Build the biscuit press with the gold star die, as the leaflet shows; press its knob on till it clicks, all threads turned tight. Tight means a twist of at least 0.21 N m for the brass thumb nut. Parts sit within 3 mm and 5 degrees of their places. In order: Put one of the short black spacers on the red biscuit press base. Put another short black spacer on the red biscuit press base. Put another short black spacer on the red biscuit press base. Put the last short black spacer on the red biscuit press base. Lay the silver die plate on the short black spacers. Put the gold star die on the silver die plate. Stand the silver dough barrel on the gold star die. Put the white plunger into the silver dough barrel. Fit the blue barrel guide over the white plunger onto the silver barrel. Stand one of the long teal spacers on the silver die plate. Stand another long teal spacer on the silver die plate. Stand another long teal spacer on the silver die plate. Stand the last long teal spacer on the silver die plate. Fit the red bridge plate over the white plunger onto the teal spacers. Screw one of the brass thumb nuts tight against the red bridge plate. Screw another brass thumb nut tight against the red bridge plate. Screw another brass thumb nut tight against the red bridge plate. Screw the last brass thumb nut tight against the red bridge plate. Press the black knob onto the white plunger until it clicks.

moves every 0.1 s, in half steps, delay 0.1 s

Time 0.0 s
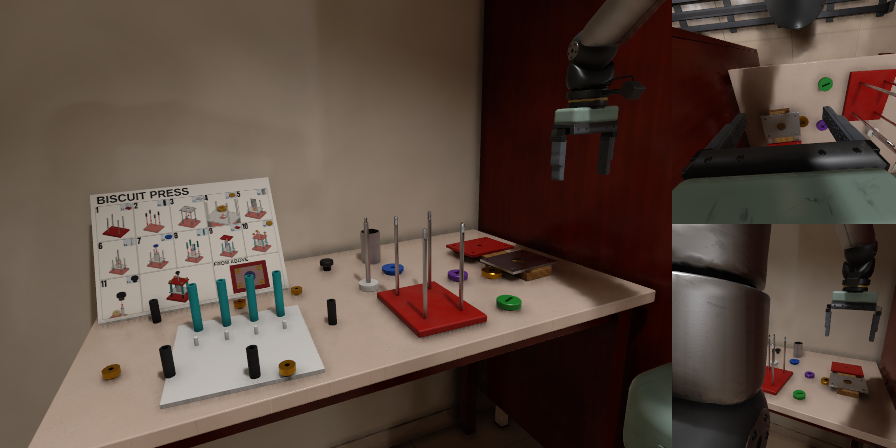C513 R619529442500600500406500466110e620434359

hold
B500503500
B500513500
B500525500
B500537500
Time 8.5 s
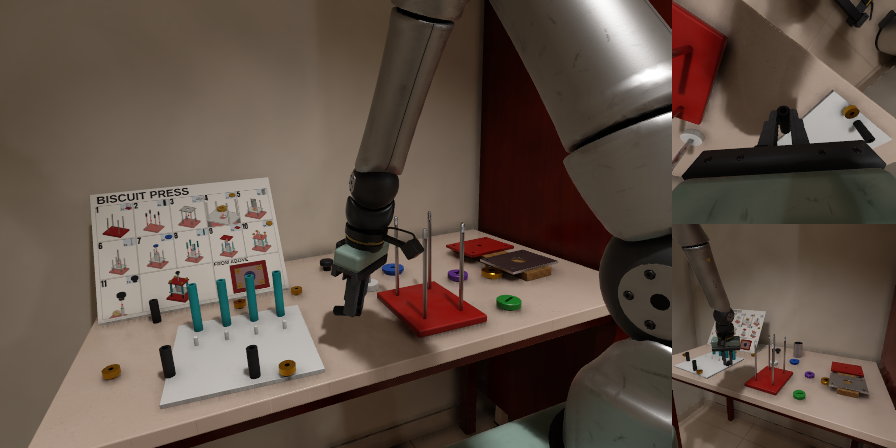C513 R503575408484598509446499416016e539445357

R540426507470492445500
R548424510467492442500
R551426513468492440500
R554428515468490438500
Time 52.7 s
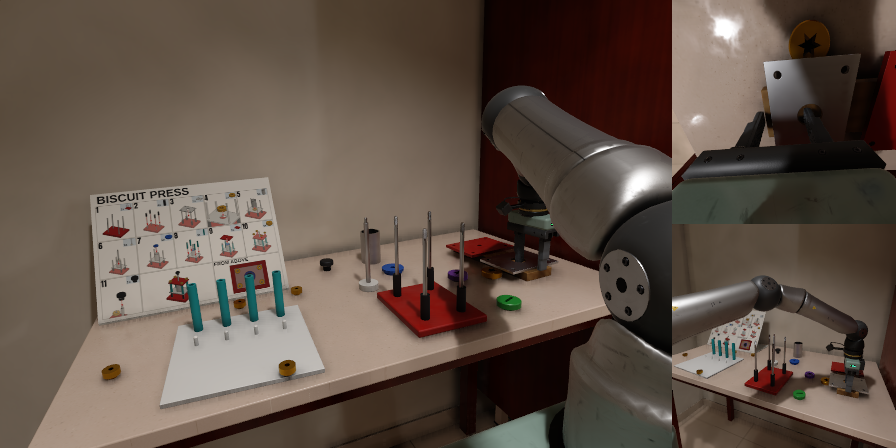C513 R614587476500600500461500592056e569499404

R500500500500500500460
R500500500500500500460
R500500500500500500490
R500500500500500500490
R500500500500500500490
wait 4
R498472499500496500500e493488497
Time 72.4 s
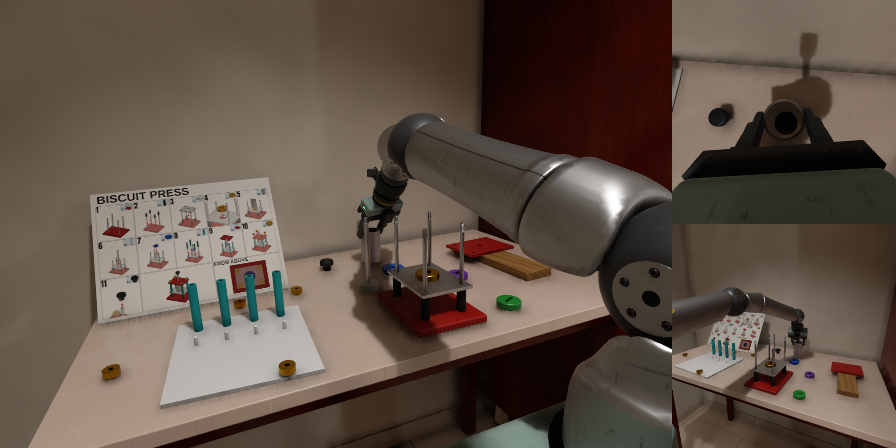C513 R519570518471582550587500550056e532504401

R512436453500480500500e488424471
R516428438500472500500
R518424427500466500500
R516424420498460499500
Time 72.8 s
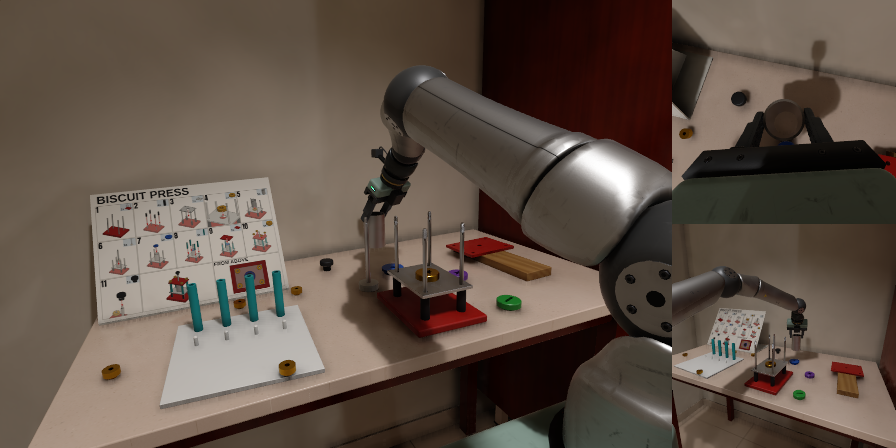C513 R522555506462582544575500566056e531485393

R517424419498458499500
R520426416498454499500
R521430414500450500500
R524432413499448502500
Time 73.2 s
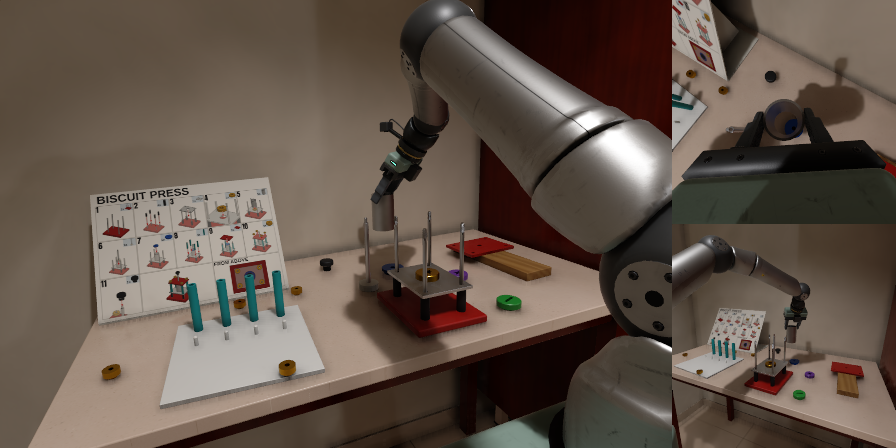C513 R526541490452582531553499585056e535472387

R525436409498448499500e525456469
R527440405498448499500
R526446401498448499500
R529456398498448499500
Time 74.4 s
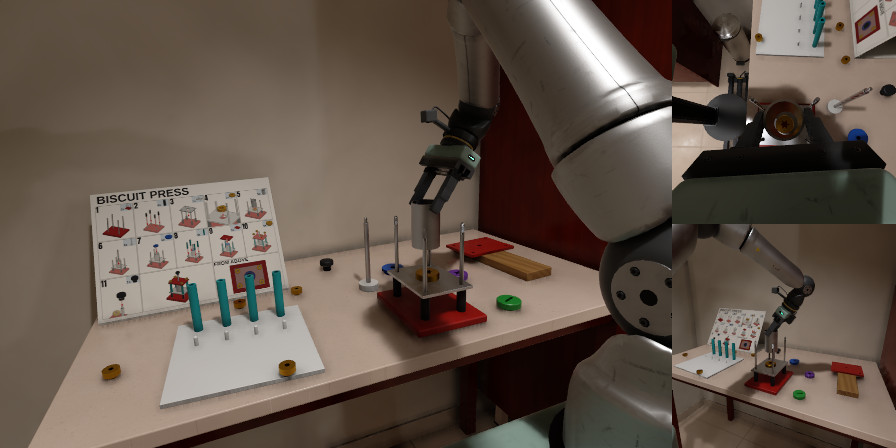C513 R541542437448582475457500590056e545454373

R503550497
R501524498
hold
hold
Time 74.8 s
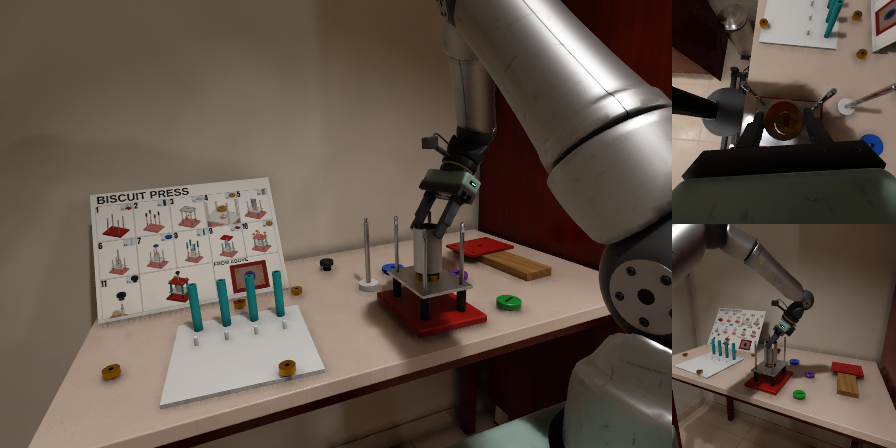C513 R541551436449582473453500588056e545459378

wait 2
R500504500
R500510500
R500514500
R500512500
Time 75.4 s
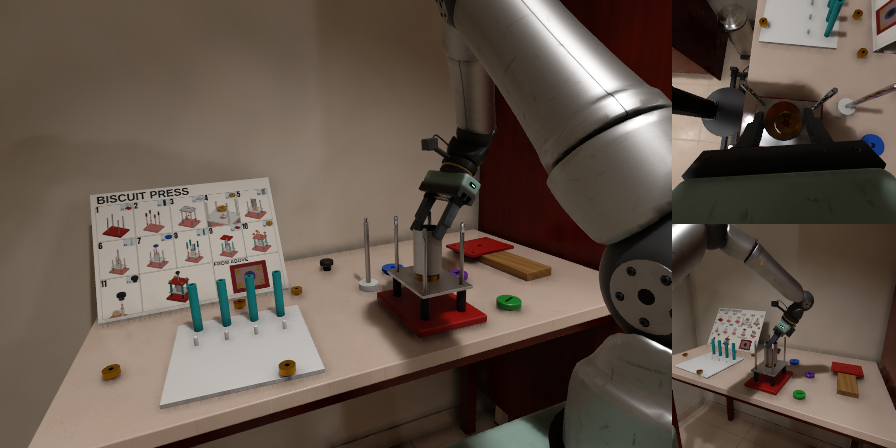C513 R541553436449582473453500588056e545460379

R500508500
hold
hold
hold
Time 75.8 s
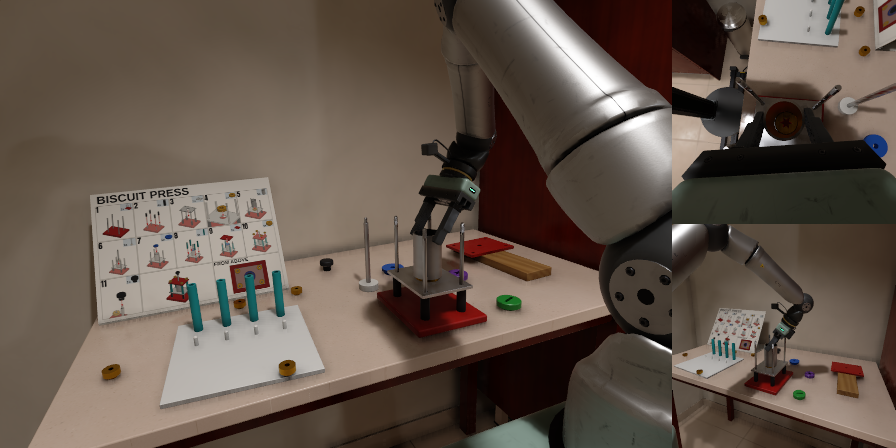C513 R541554436449582473453500588056e544460379

R500506500
R500512500
hold
hold
R500500500
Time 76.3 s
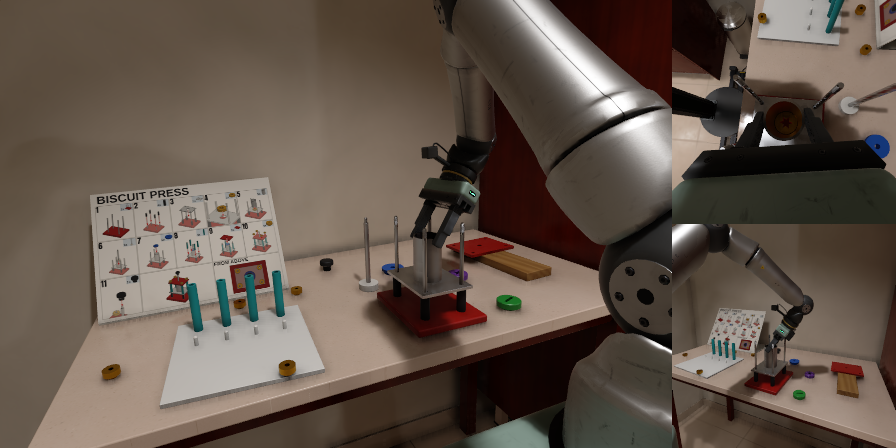C513 R541556436449582473453500588056e544461380

hold
R500502500500500500510
R500502500500500500508
R500500500
hold
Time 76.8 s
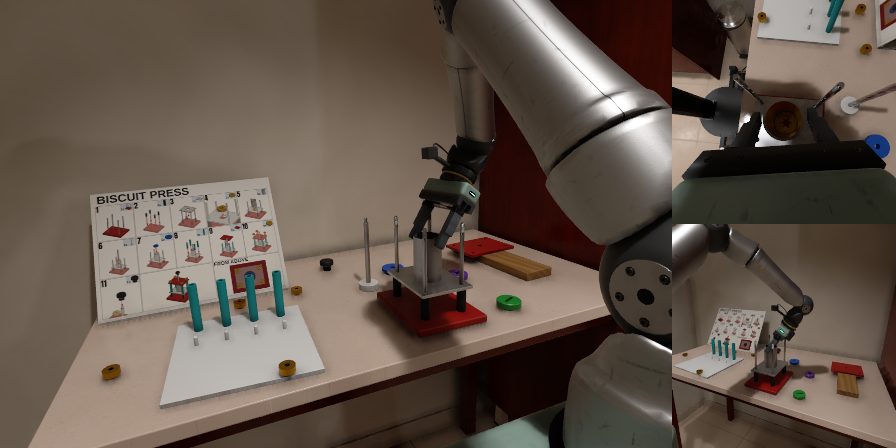C513 R541556436449582473453500588066e544461380

hold
hold
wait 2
R499476502501498498500
R496450505504494495500
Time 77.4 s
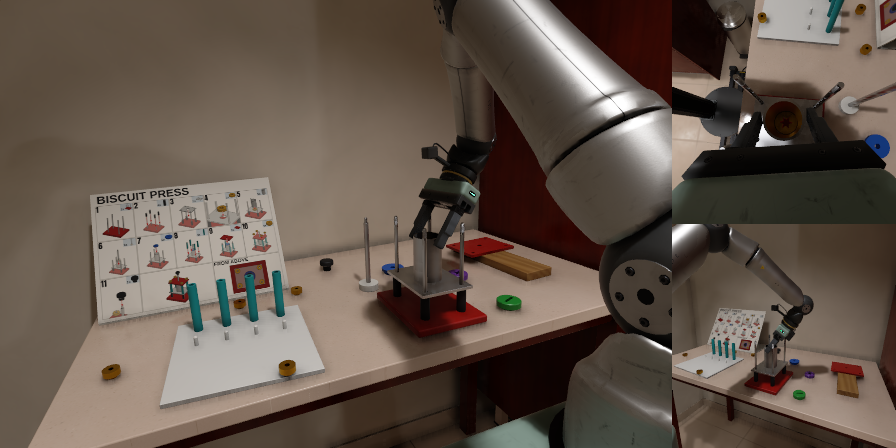C513 R541555436449582472453500588064e544461380

R487438516509488488500e480482475
R475442531512480481500
R456454552517472474500
R448468568523466468500
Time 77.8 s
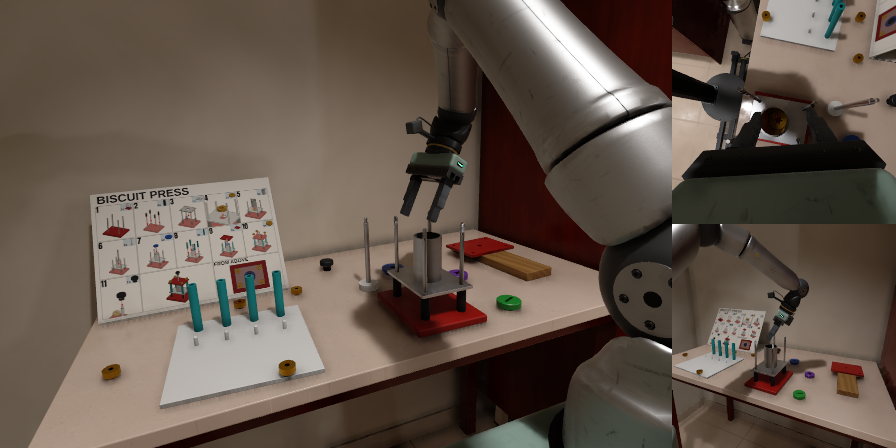C513 R536541443465590474440500580064e539458375

R440484575528462468500
R438494577531462471500
R437504578529466475500
R438510575528470479500
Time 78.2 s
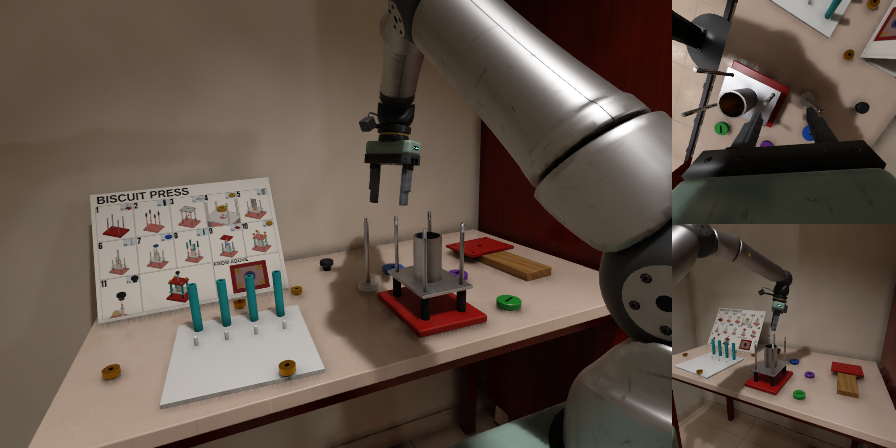C513 R524539458490599487422500563064e530463376

R451516560520478487500
R467518541513488494500
R485526522507494498500
R495530507503498499500
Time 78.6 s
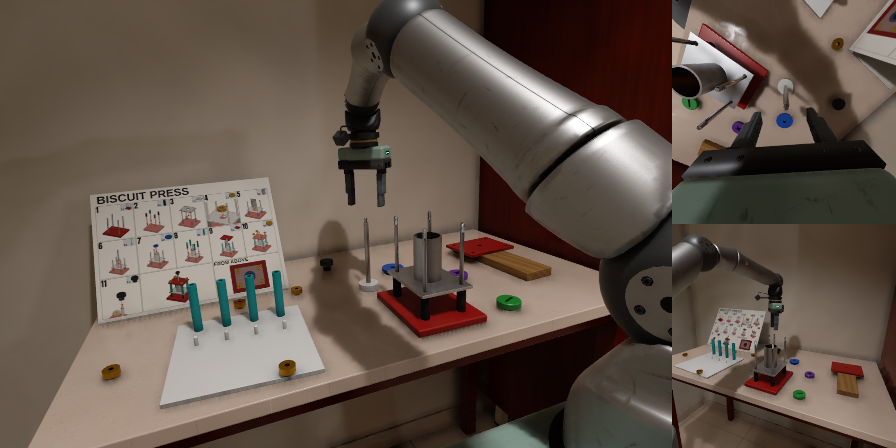C513 R514543470500600499414500551064e523471381

R500520500
hold
hold
hold
hold
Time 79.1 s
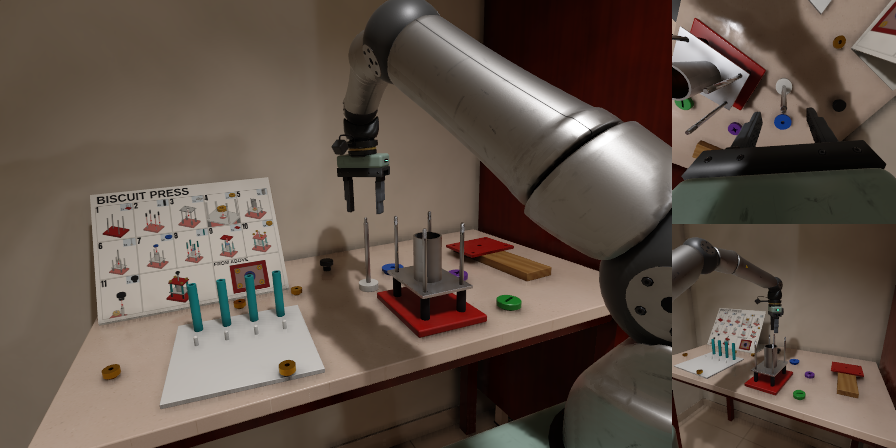C513 R514546470500600500414500550064e523473381

R500516500500500500470
R500534500
R500544500
R500542500e488514504
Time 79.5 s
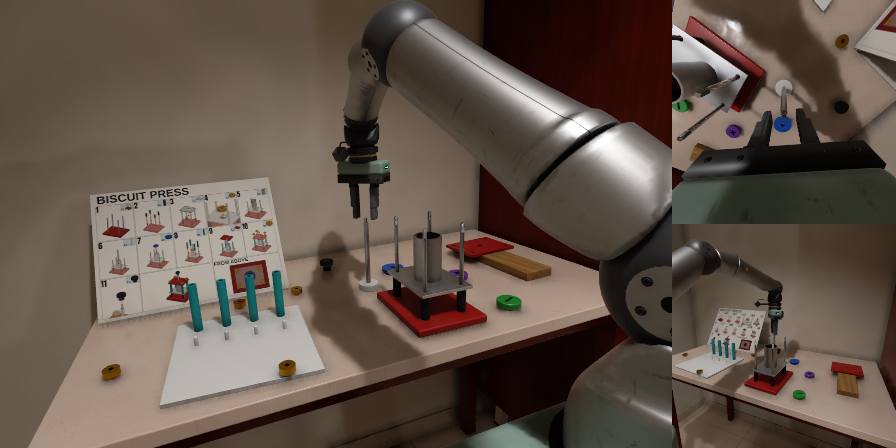C513 R514552470500600499414500551034e522474382

R500538500
R500532500
R502518501
hold
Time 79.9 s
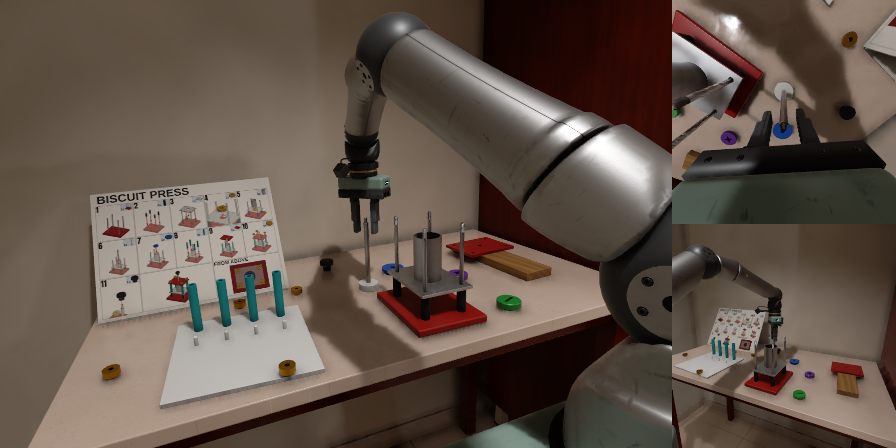C513 R514559470500600500414500550034e520476383

hold
R500500500500500500466
hold
hold
hold
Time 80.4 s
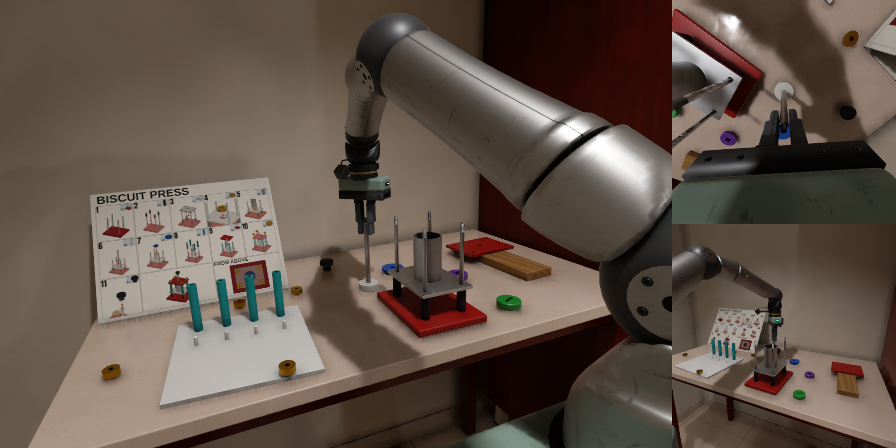C513 R514559470500600500414500551011e520477383

hold
hold
R500470500
R501440498
R501414498502494501500
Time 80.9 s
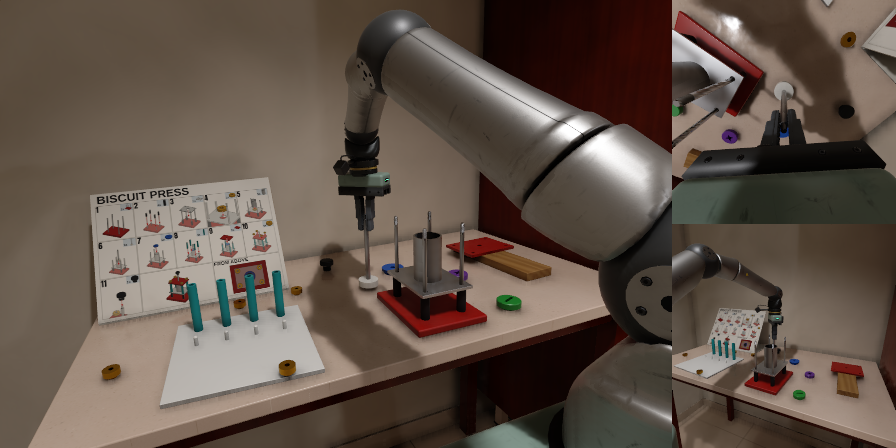C513 R514555470500600500414500550011e521476383

R501400496500486500500
R507392494500478500500
R511392489500474500500
R516396481500472500500
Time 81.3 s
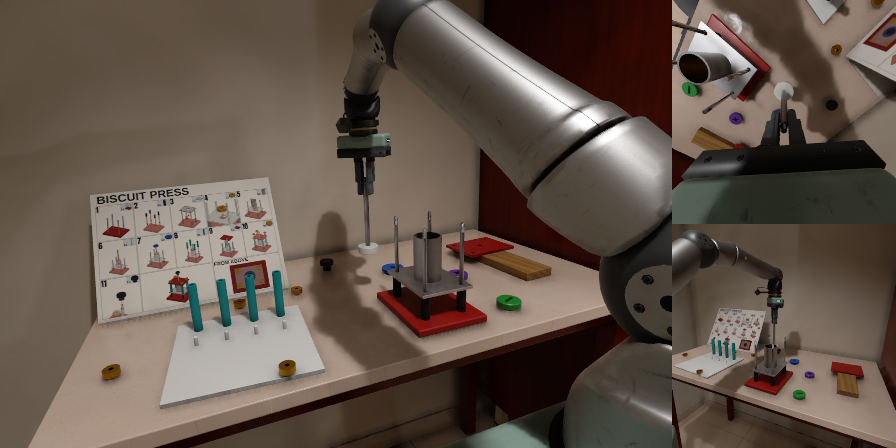C513 R515533469500600500408500539011e525469379

R524400473500470500500
R532408461500468500500
R543420450500468500500e522446450
R555444436500468500500
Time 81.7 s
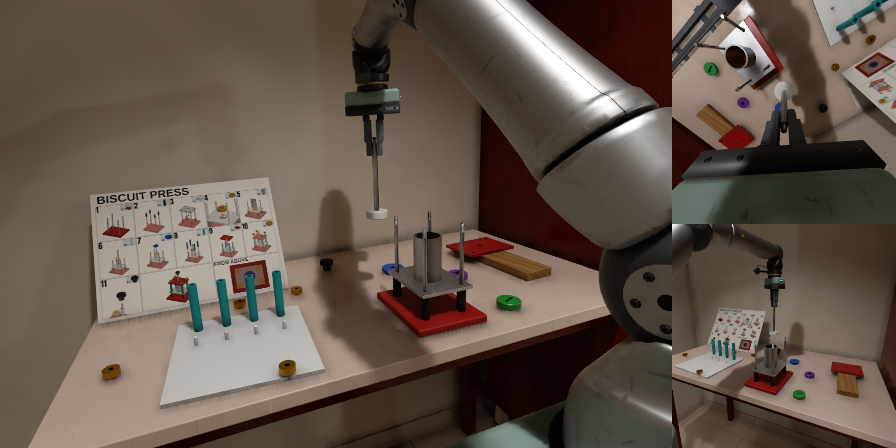C513 R521511462500600500401500517011e530459373

R563468426498468499500
R567496421498472499500
R564520424500476500500
R553532437500482500500
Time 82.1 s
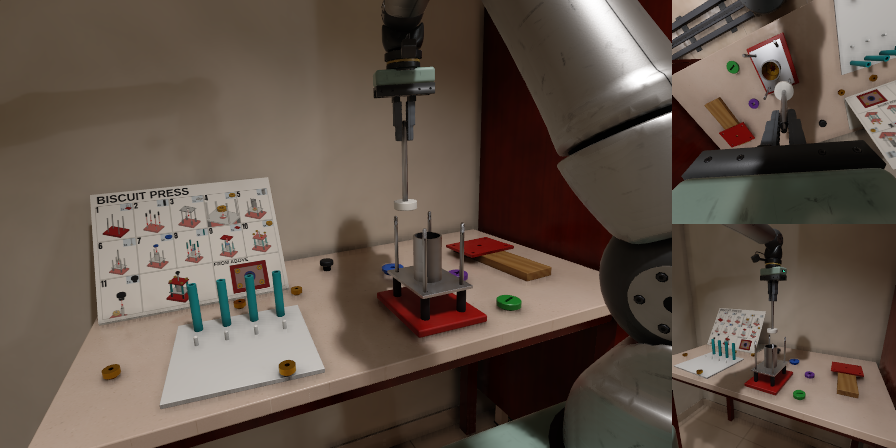C513 R535507445500600500400500494011e538445357

R538534453498488499500
R518536477498494499500
R507534494
R502520501
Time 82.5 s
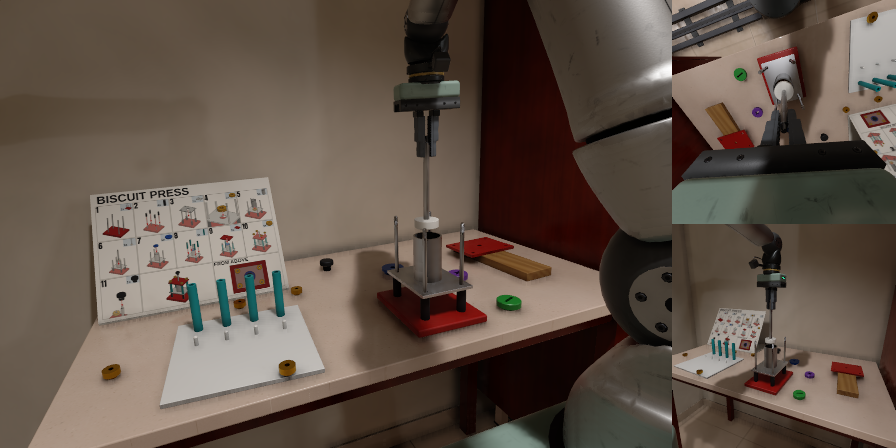C513 R542515437500600500401500486011e543440348

R500506500
hold
R500500500
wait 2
R500506500
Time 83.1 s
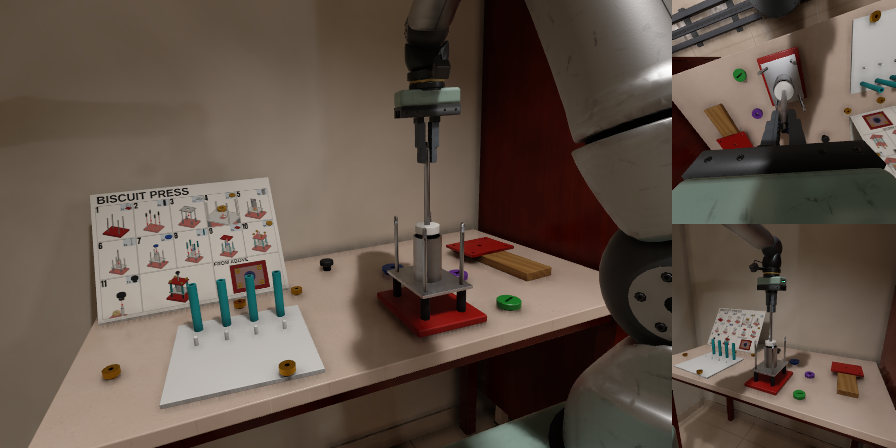C513 R542516437500600500401500486011e543440348

R500512500
R500514500
R500512500
hold
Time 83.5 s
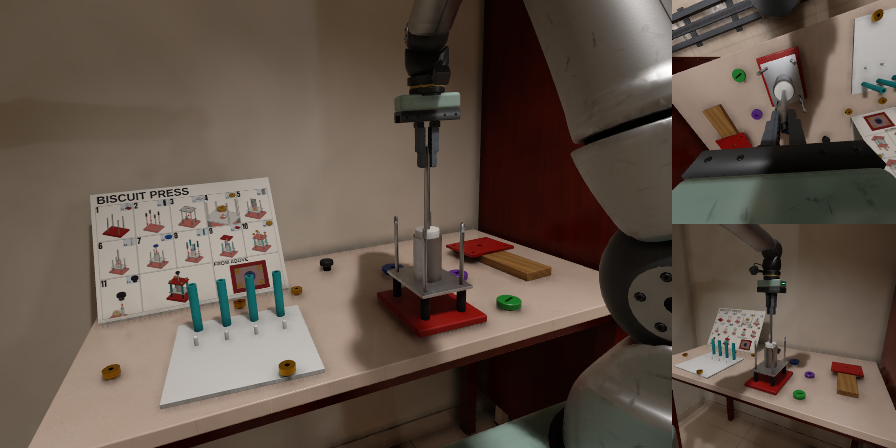C513 R542519437500600500401500486011e543440349

hold
hold
R500520500
R500542500
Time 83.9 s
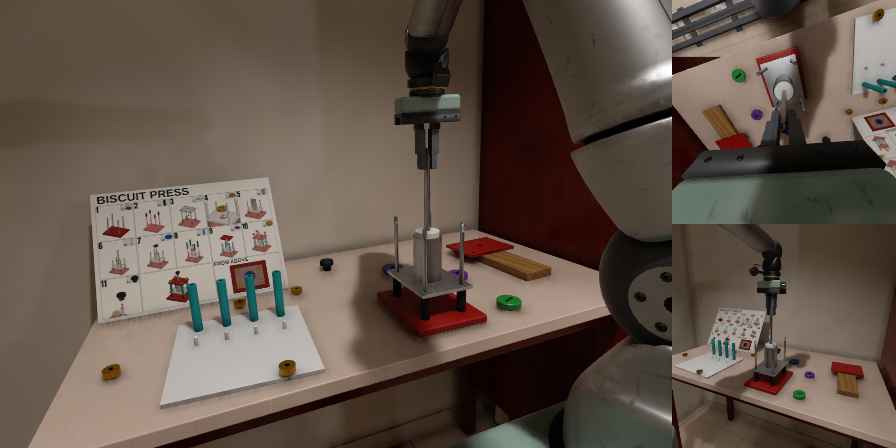C513 R542520437500600500401500486011e543440349

R500556500
R500556500
R502548501
R502540501
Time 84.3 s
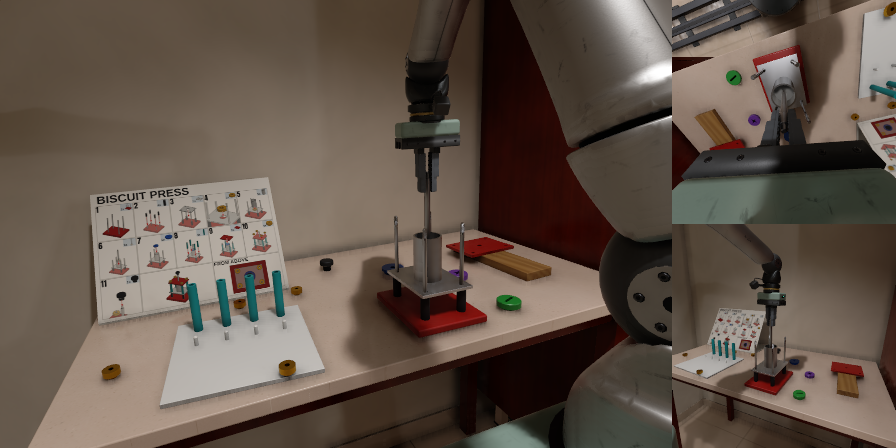C513 R543533437500600500401500486011e541442352

R500526500
R498516499
R500508500
hold
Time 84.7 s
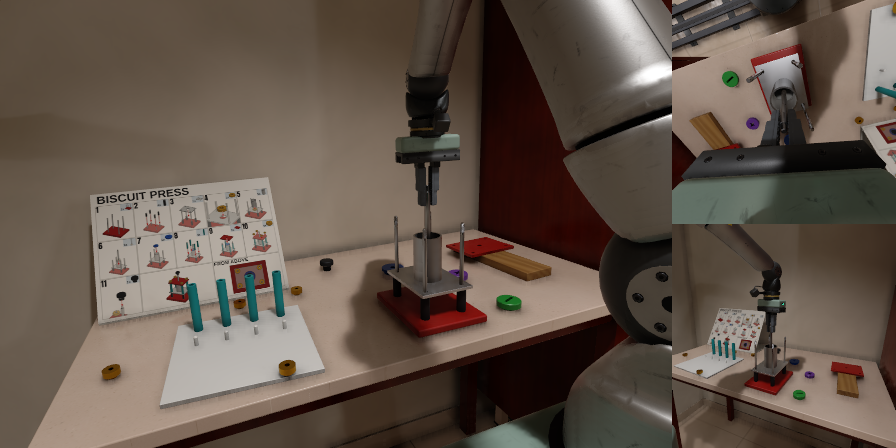C513 R542537437500600500401500486011e540443354

hold
hold
R500500500500498500513
hold
hold
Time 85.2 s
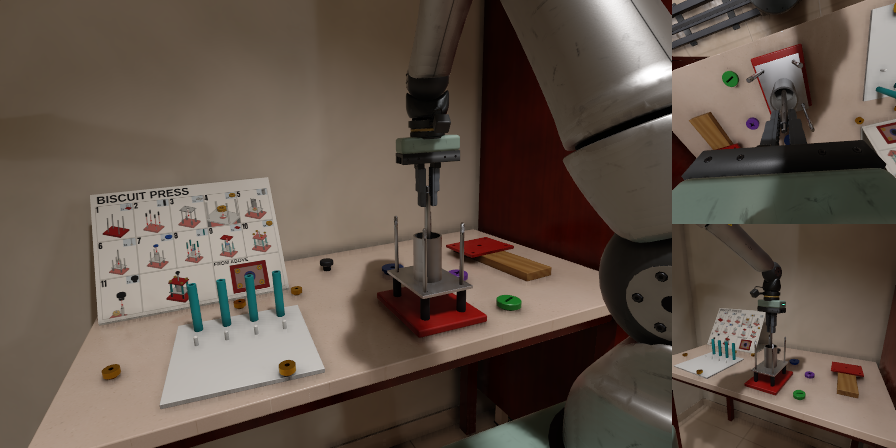C513 R543537437500600500401500486023e540443354

hold
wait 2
R500484500500500500540
R498470506500498500540
R494476526498490499540
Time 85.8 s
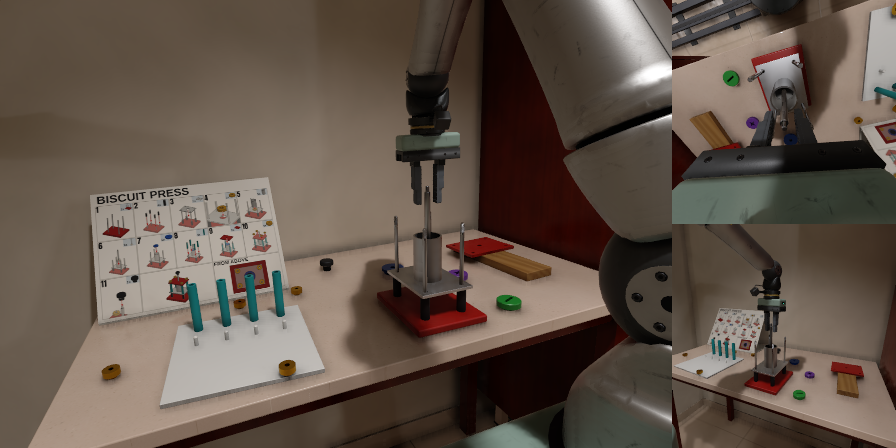C513 R542534437500600500401500485060e541443353

R490492548493478497520
R483508571489462496500e474554578
R482516585485448494500
R483522586484440492500
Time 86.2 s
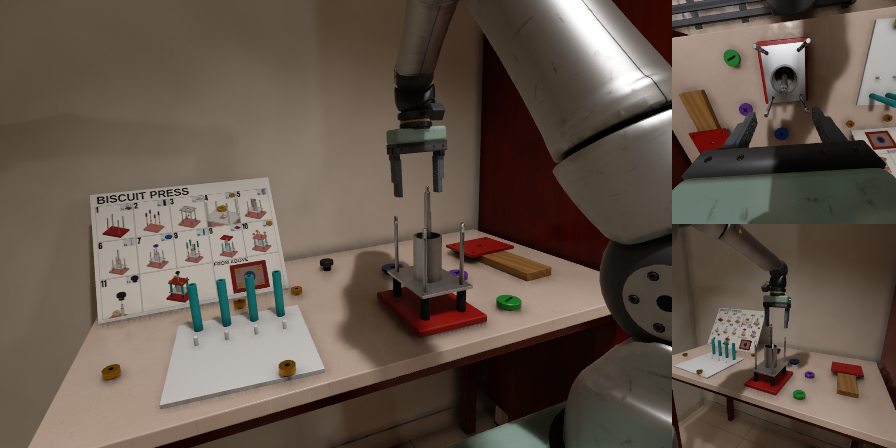C513 R540534449503600494407500464080e538449363

R486526578484438492500
R487530572487438489500
R490534569488438487500
R491536565491438486500
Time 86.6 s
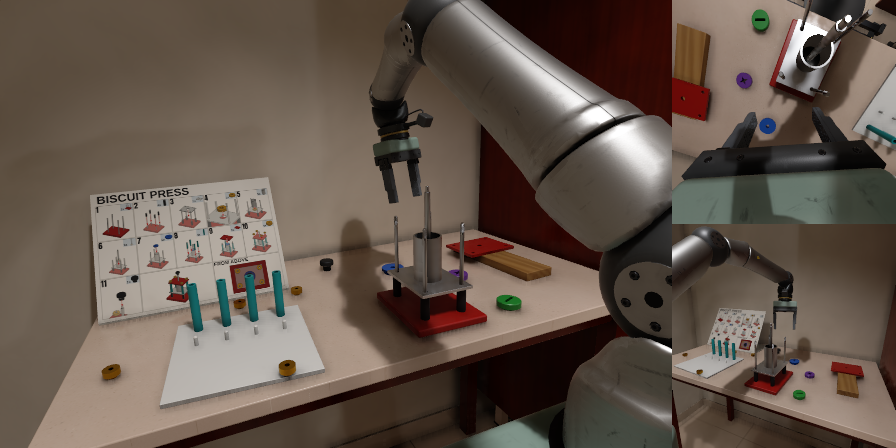C513 R536541468518597486439500421080e534473387

R493542562493438484500
R492546559494438483500
R493550557496438483500
R494558554498438482500
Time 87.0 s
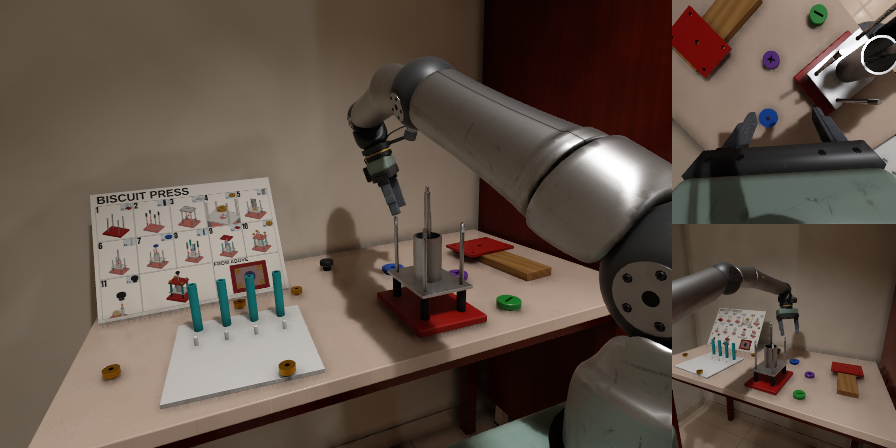C513 R535549480534594492476500403080e533488395

R494564549501438481500
R492574546503438482500
R495584541503440482500
R496588531506446485500
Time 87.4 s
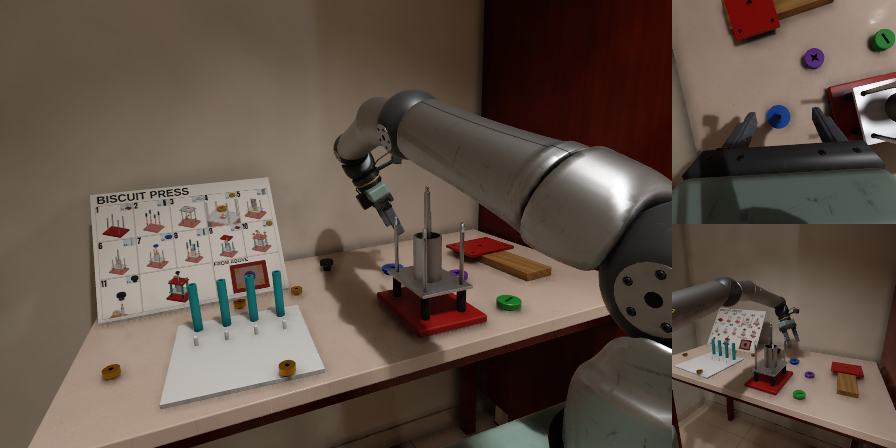C513 R534567491547587513528499404080e526499397

R496588520507454488500
R498570510505472493500e472510489
R499550502503488497500e482514497
R500524500
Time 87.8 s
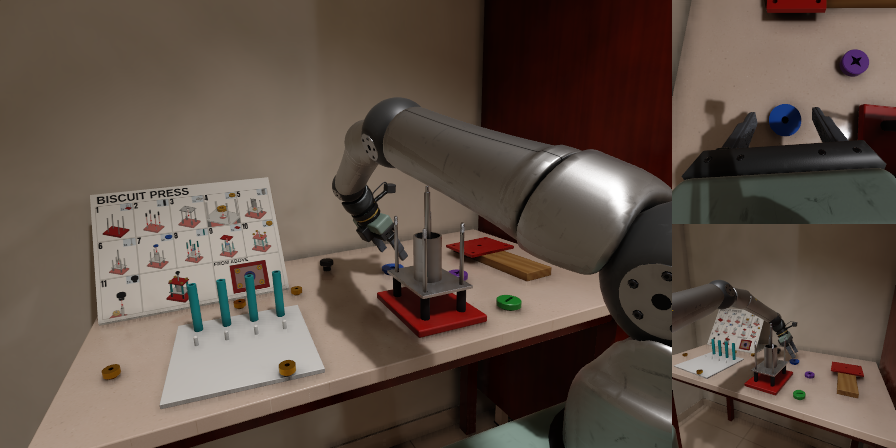C513 R533582494548584526549499413080e522501396

hold
hold
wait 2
R500516500
R499530502
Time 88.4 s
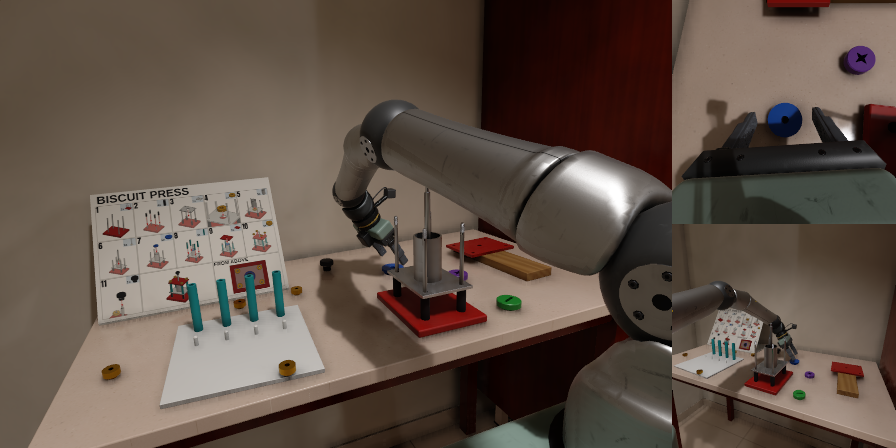C513 R533584494548584527550500413080e521501395

R499534502
R500526500
R500516500
hold
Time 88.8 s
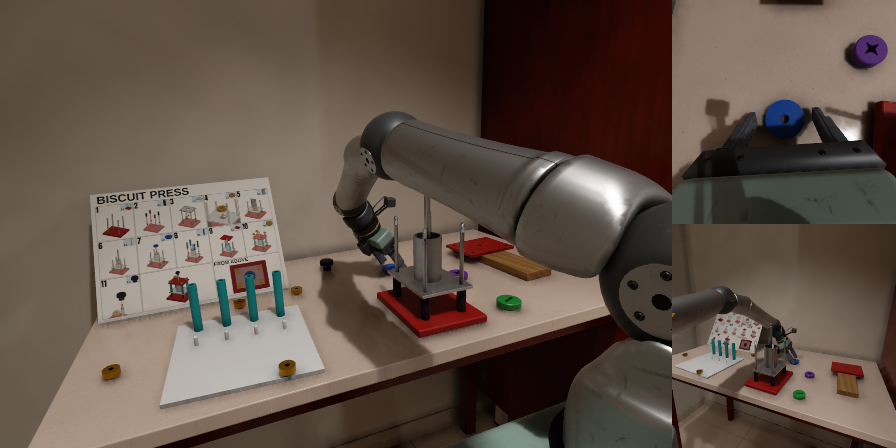C513 R533590494548584527550500413080e521506397

hold
R500500500500500500460
R500500500500500500460
R500500500500500500460
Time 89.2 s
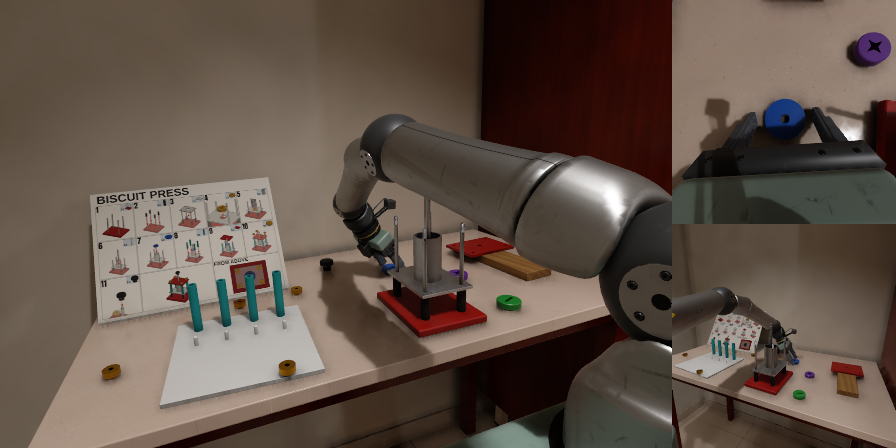C513 R533591494548584527550500413074e521506397

R500498500500500500490
R500498500500500500490
R500500500500500500490
hold
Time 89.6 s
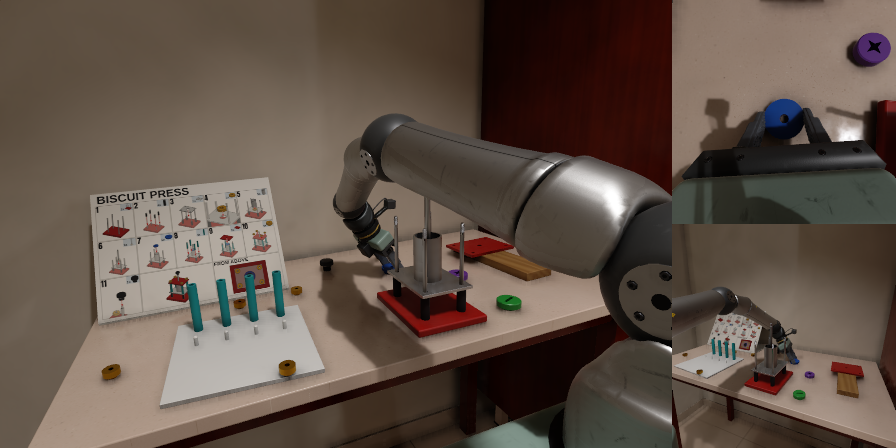C513 R533591494548584527550500413053e521506397

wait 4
R501474496
R501446492500502500500
R503422482500506500500
R507412472500510500500
